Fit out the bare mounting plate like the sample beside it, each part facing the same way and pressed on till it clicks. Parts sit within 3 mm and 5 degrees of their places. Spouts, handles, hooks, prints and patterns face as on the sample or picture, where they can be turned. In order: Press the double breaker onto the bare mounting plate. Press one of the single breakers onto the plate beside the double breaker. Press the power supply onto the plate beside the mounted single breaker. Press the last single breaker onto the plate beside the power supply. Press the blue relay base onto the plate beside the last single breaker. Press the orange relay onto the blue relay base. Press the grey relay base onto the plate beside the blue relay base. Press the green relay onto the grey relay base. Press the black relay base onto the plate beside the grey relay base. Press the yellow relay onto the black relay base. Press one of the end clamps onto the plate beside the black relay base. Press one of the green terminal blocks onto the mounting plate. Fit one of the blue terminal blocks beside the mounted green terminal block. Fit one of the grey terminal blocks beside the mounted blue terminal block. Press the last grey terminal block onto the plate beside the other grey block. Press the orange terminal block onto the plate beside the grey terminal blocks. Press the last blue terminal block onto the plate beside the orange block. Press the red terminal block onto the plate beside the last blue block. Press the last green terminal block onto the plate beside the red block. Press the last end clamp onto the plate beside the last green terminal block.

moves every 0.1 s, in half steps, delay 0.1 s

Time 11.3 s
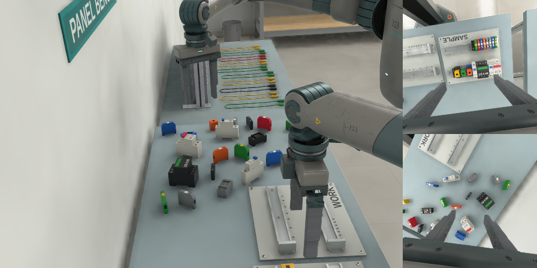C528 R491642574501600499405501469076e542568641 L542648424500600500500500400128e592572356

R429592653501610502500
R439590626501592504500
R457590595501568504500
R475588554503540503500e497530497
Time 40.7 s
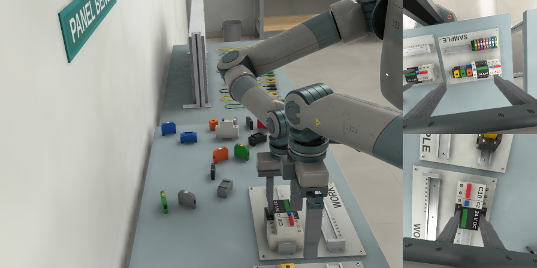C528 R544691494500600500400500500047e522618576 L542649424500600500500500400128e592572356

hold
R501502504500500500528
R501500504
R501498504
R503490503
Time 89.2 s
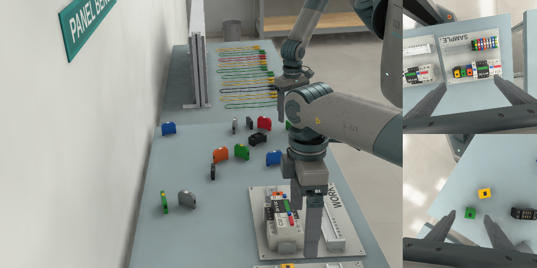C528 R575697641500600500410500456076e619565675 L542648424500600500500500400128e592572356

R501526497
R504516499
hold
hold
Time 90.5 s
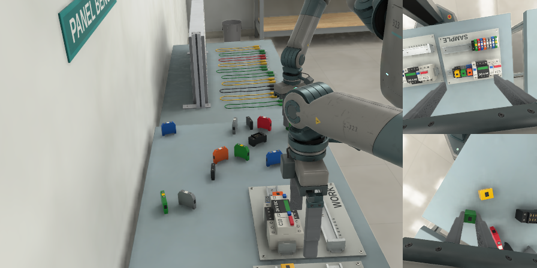C528 R575702640500600500410500457028e616569675 L542649424500600500500500400128e592572356

R502468499
R499448496
R497432490
R483428467500502500500
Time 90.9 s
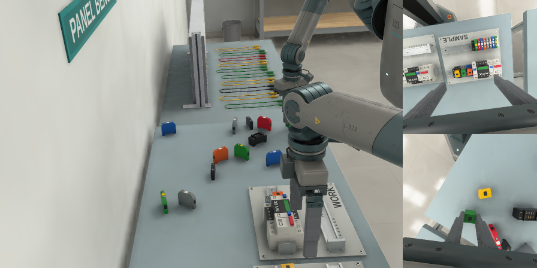C528 R575696640500600500410500457028e619565675 L542649424500600500500500400128e592572356

R462430432500506500500
R439442393500512500500
R421456361500514500500
R415472342500518500500
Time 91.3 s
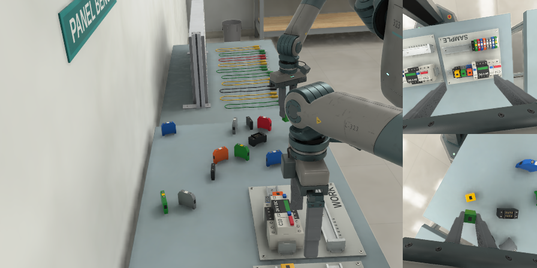C528 R567686627500600500408500461028e614568675 L542648424500600500500500400128e592572356

R415480332500518500500
R422488327498518501500
R431490327499518503500e324608440
R441492328499518503500e322602420
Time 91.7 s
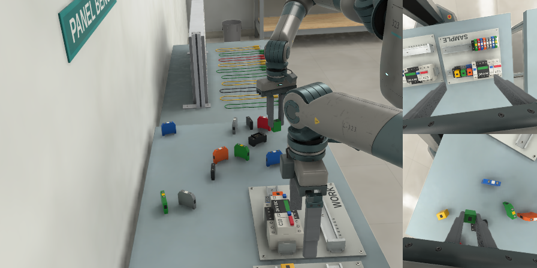C528 R555684603500600500405500470028e596582673 L542649424500600500500500400128e592572356

R448494328501518502500
R456496327500518500500
R463498329500518500500
R471500329498518501500
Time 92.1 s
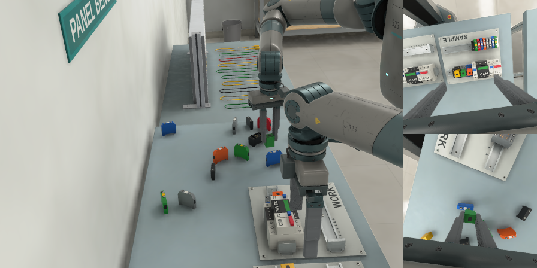C528 R545684572500600500402500481028e561602654 L542649424500600500500500400128e592572356

R479504328498518501500
R489508327498518501500e380570339
R496512329499518503500
R505512335499518503500
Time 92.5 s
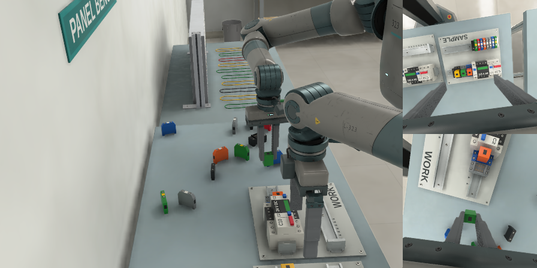C528 R542685545500600500400500491028e541614629 L542649424500600500500500400128e592572356

R509512344499516503500
R513510370498514501500
R511510408498510501500
R509508449
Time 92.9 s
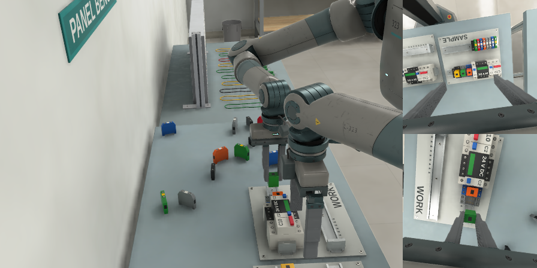C528 R543687522500600500400500499028e531622606 L542649424500600500500500400128e592572356

hold
hold
hold
hold
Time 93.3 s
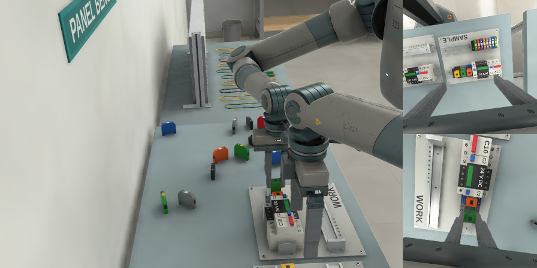C528 R543688520499600500400499500028e531624604 L542649424500600500500500400128e592572356

hold
hold
hold
R501498504
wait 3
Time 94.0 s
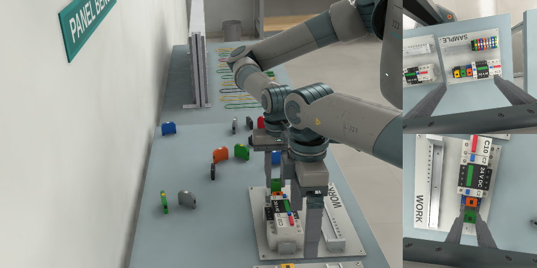C528 R543688520499600500400499500028e531624604 L542649424500600500500500400128e592572356

R503506495502502499500
R503514491
R503520491
R502520493
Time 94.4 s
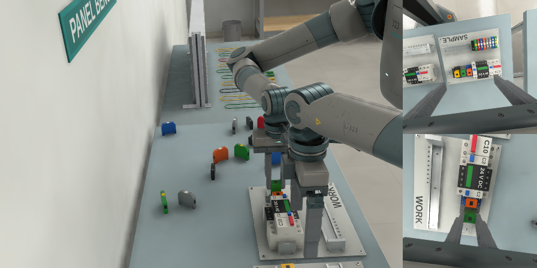C528 R543690519500600501400500501028e531625602 L542649424500600500500500400128e592572356

R501522497
R502526499
R503534501
R501546502
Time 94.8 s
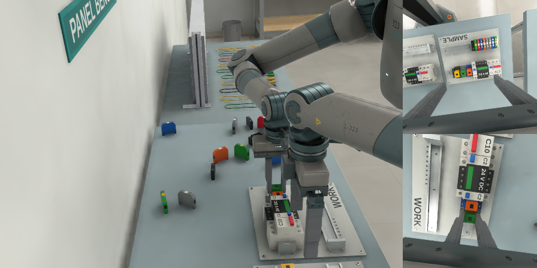C528 R544692518500600501400500501028e532626601 L542648424500600500500500400128e592572356

R499546504
R499540504
hold
R499538504
